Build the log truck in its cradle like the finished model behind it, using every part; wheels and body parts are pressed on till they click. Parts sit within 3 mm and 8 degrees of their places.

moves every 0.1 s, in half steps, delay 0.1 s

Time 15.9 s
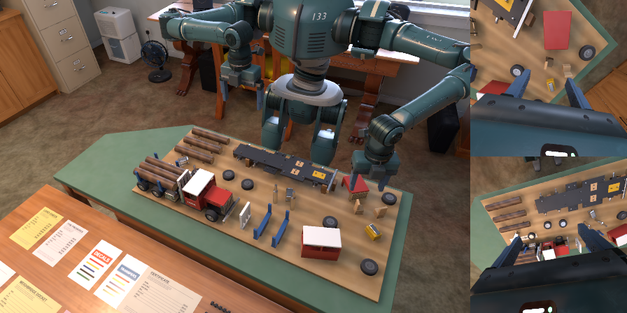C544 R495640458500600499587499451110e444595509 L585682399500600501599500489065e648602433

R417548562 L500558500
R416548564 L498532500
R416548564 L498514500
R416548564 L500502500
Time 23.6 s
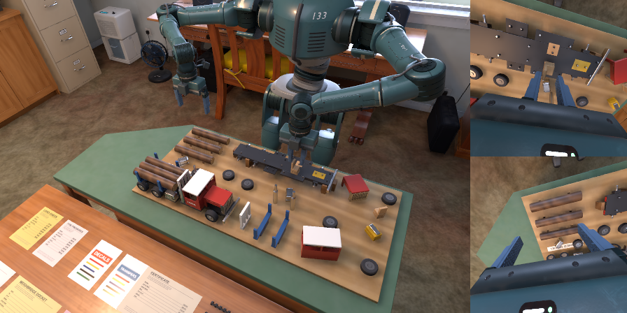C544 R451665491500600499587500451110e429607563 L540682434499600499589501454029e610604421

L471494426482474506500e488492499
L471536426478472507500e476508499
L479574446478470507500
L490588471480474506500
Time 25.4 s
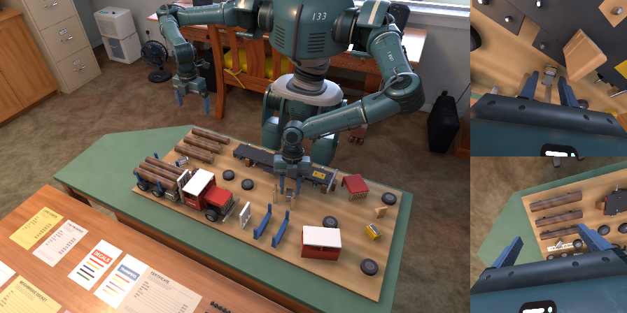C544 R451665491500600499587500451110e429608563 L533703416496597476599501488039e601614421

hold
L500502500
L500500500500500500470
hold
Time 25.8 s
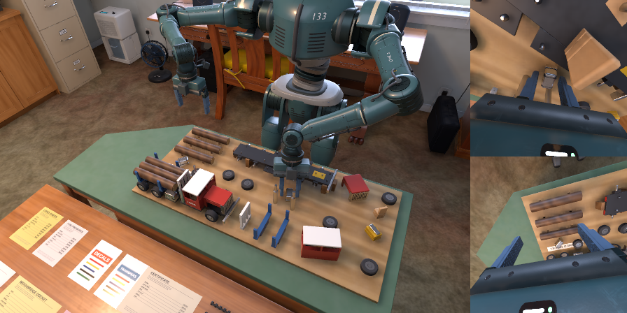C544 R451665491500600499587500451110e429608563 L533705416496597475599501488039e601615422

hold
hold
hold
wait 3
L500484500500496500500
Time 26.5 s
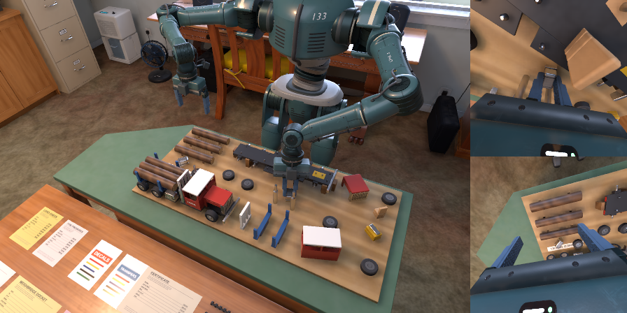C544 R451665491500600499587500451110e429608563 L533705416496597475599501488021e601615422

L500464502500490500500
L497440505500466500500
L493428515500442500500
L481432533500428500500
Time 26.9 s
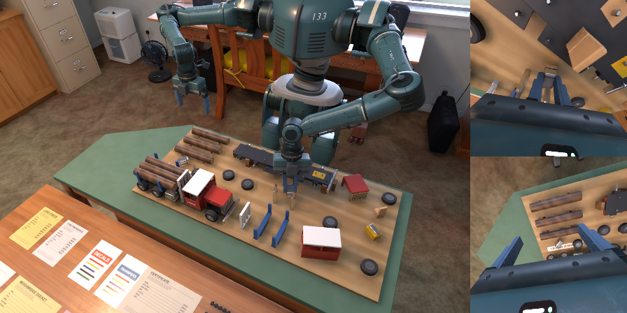C544 R451665491500600499587500451110e429608563 L533698416499597475600501499021e601612421

L473446549500426500500
L466466562500426498500e432496512
L462484570500426500500e427506517
L459504573500426500500e428518521
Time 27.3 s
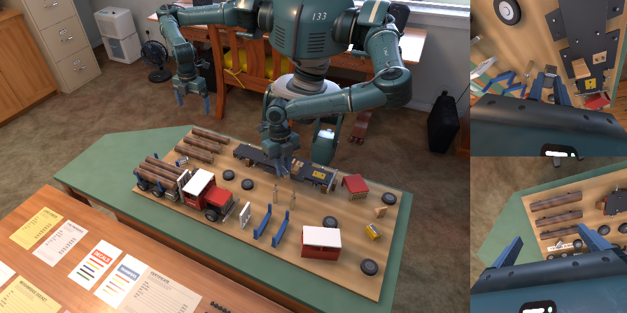C544 R451665491500600499587500451110e429608563 L528686426512597479587500549021e591609422

L462516570500430500500
L473526547500446500500
L486530526500464502500
L496526509500482502500
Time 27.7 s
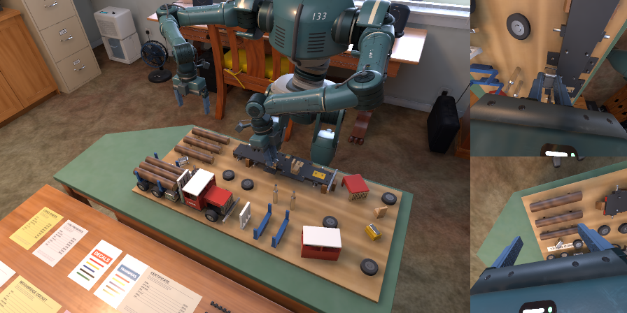C544 R451665491500600499587500451110e429608563 L520688439522597487555499583021e578614427

L500514502
hold
hold
hold
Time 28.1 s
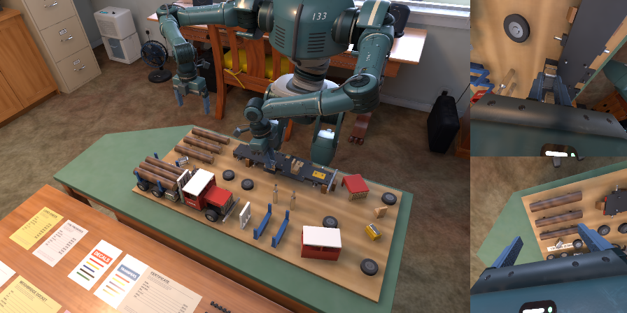C544 R451665491500600499587500451110e429608563 L520692440522597488548499588021e577616427

hold
L498502500
L496506499
L498510500
L502512498
L502514500
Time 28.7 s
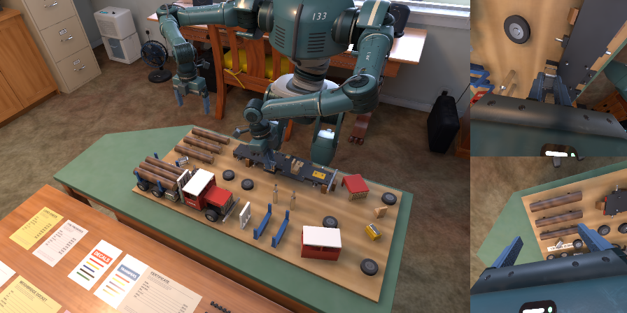C544 R451665491500600499587500451110e429608563 L520693440522597488548499588021e576617428

L500516500
hold
hold
L500522500
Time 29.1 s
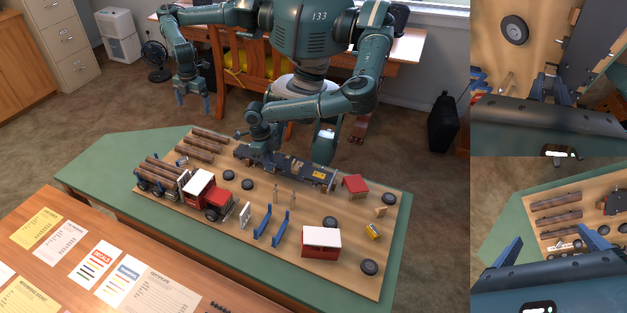C544 R451665491500600499587500451110e429607563 L520695440522597488548499588021e576618428

L500534500
L500536500
hold
hold
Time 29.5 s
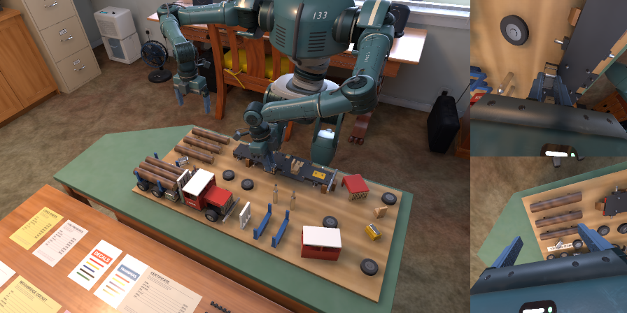C544 R451665491500600499587500451110e429607563 L520696440523597488548499588021e576618428

hold
L500514500
L500498500
L500494500
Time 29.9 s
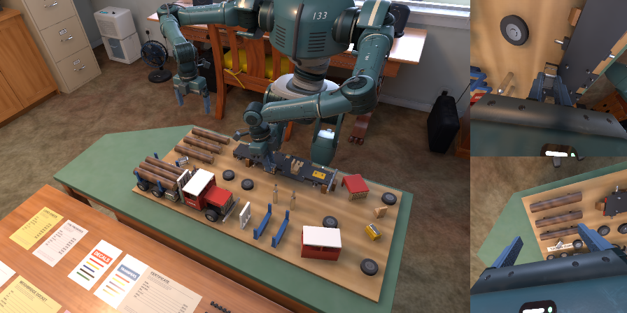C544 R451665491500600499587500451110e429608563 L520696440523597488548499588021e576618428

hold
hold
L500494500
L500494500502502500510
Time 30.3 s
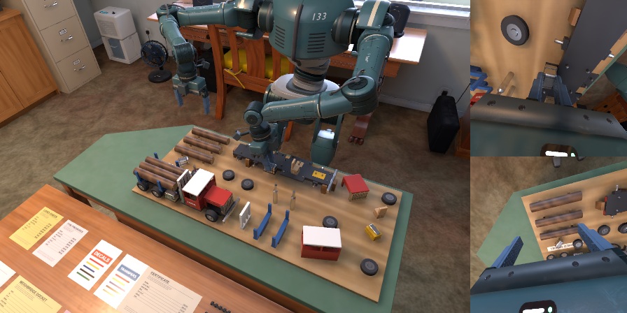C544 R451665491500600499587500451110e429608563 L520695440522597488548500588021e576618428

L500496500502502500507
L500496500
hold
L500498502
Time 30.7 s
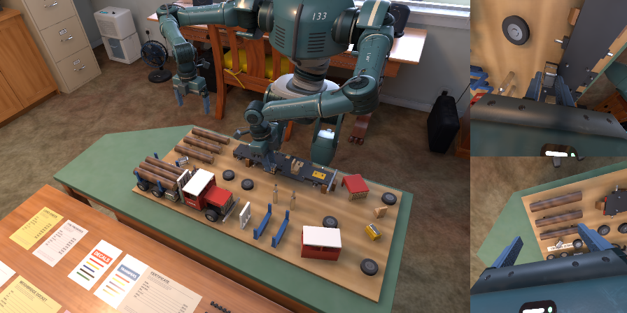C544 R451665491500600499587500451110e429607563 L520695440522597488549500587028e577617428

L497484503
L495466503
L506440493502506502500
L524424475502512502516
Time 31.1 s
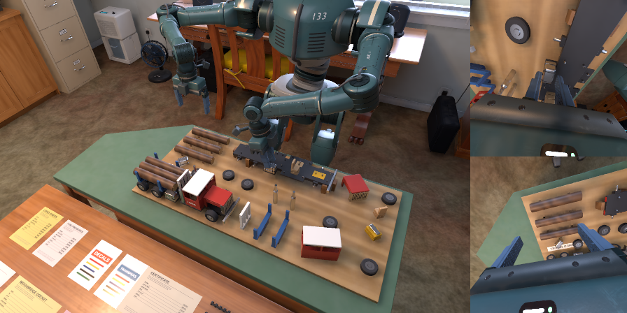C544 R451665491500600499587500451110e429608563 L519690440521597489549499587028e577616428

L556440449503518505500
L584468426505522505500
L599490413507524506500
L601498412507524508500
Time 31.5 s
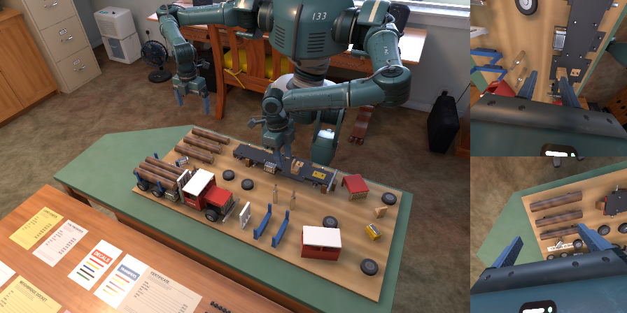C544 R451665491500600499587500451110e429608563 L532679428516598489561499580044e592608422

L601502414505524505500
L601500414505524505500
L601500412507524506500
L601500412507524506500
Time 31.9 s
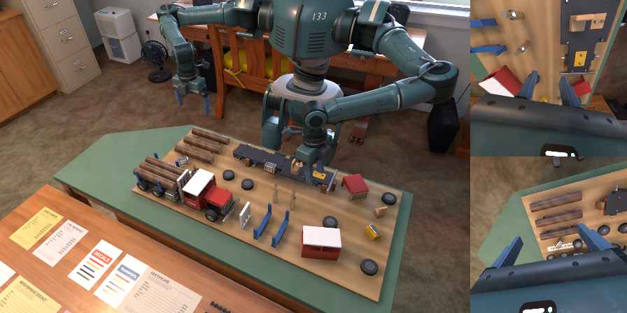C544 R451665491500600499587500451110e429608563 L553679410509599490574500568044e618607422

L601502412507524504500e583492524
L599502413507524504500
L599506413507524504500
L596518419507524504500
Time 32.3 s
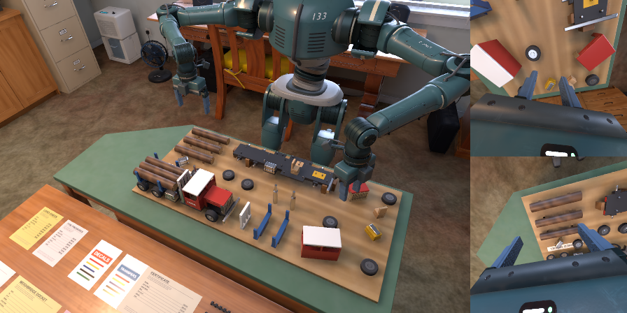C544 R451665491500600499587500451110e429608563 L574679392504600495584500554044e636606427

L579552431507524504500
L556584449507524504500
L531586472505520503500
L512564490502514500500
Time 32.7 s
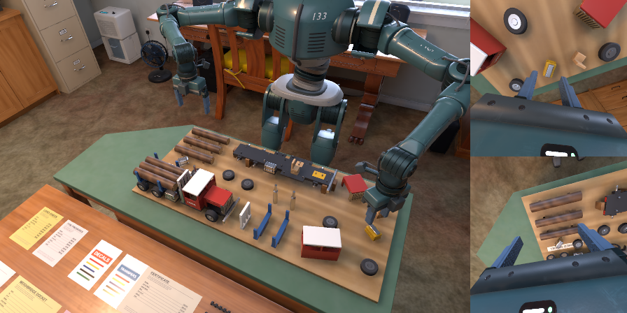C544 R451665491500600499587500451110e429608563 L590692379500600500592500540044e640610429

L500534500500508500500
hold
L500502500
hold
hold
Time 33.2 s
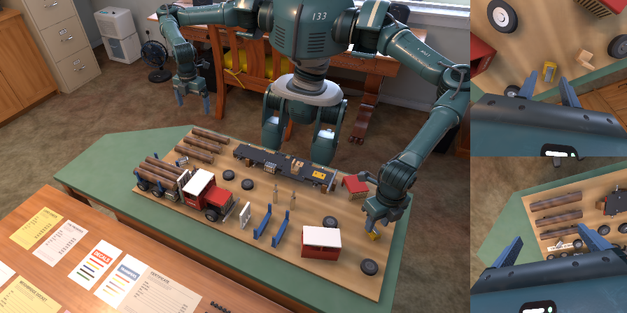C544 R451665491500600499587500451110e429608563 L590698378500600500594500535044e638614428

hold
L500510500500498500500
L500522500500496500500
L500532500
L498534500
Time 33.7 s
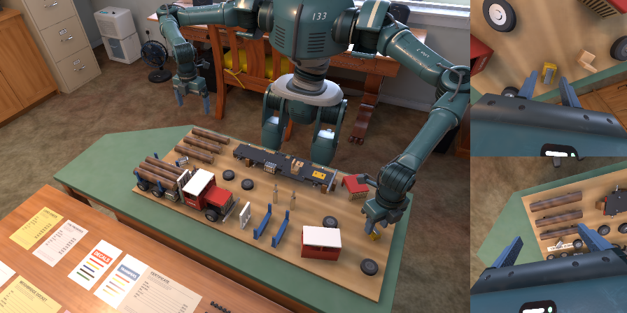C544 R451665491500600499587500451110e429608563 L590701378500600500593500537044e638615428

L498528502
L500518500
L500508500
L500504500
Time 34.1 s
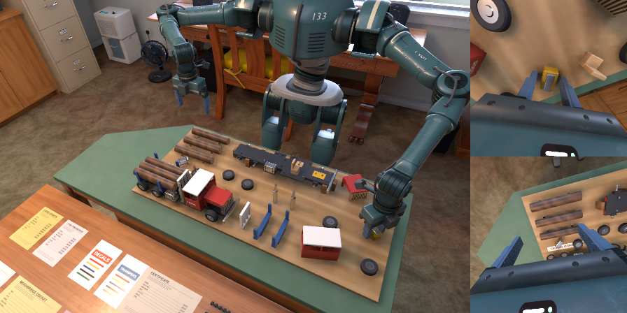C544 R451665491500600499587500451110e429608563 L590706378500600500593500537044e636617428

hold
L500500500500500500469
hold
hold
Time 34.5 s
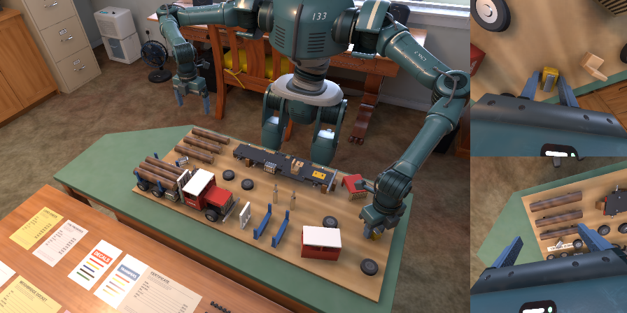C544 R451665491500600499587500451110e429608563 L590706378500600500593500537033e636618428

hold
hold
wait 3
L500484500500498500500
L500462502500496500500e510476500
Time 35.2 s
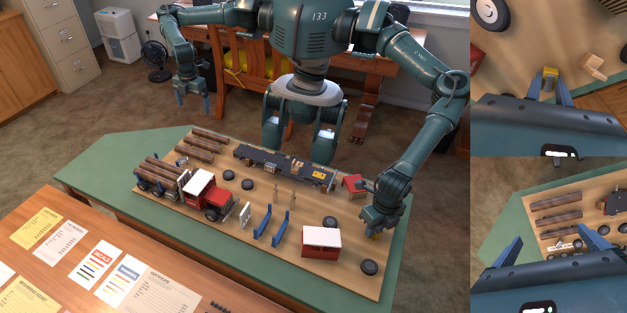C544 R451665491500600499587500451110e429608563 L590706378500600500593500537025e636618428

L493424515500484500500
L483402531500472500500
L464414562500466500500
L448446589502464500500
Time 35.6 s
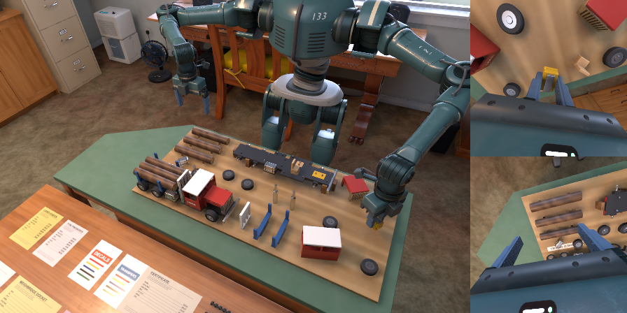C544 R451665491500600499587500451110e429607563 L588693381499600500588500547025e640611429

L438476607502464500500
L435492611502464500500
L432500612502464500500e480496489
L432502614500464500500
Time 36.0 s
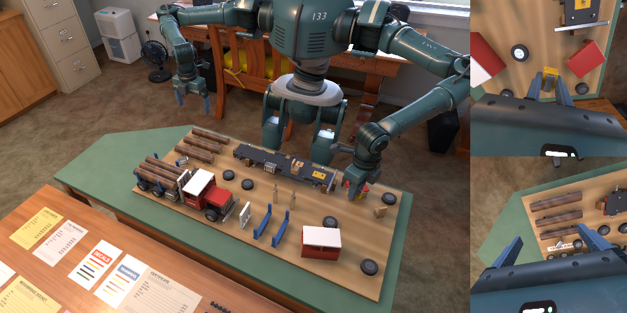C544 R451665491500600499587500451110e429608563 L576685402500600500573500568025e643608430

L432508614500464500500
L438516607502466500500
L457524573502474500500
L477530538502484502500
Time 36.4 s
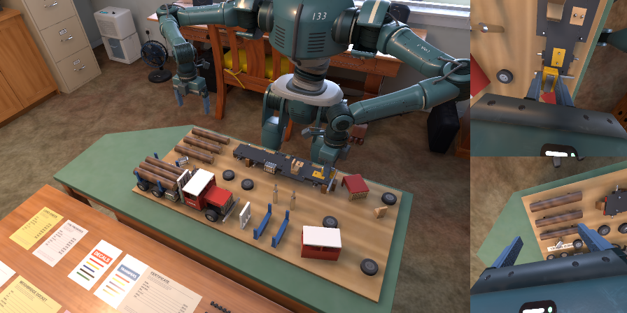C544 R451665491500600499587500451110e429608563 L562687425500600501554499584025e634610426

L491526512
L498514502500498500500
L500504498
L500502500
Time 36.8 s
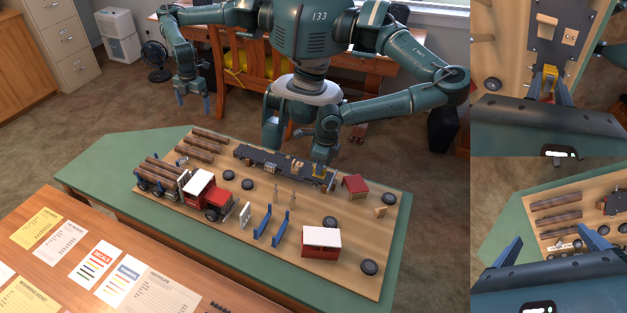C544 R451665491500600499587500451110e429607563 L559691430499600501548499588025e631613425

hold
hold
hold
L500502500
L498506500
